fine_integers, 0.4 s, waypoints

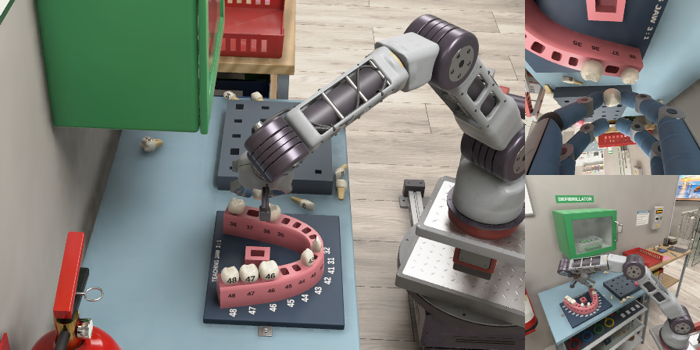R 780 -356 141, -55 -36 -76, 47 -88 7, 18, tips 18 -17 146, 18 17 147, -18 11 145, -18 -12 145. Base. Camera 1925 143 1100, -73 -32 -60, -41 91 3
78033,-35579,14116,26688,6306,-9644,1774,1815,-1700,14649,1842,1675,14667,-1842,1094,14499,-1842,-1229,14506,0,0,0

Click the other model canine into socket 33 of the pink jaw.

79288,-29333,12976,28502,10932,-4425,303,1814,-1361,14547,1842,1152,14491,-1842,1084,14503,-1842,-1223,14495,-4,6,-1
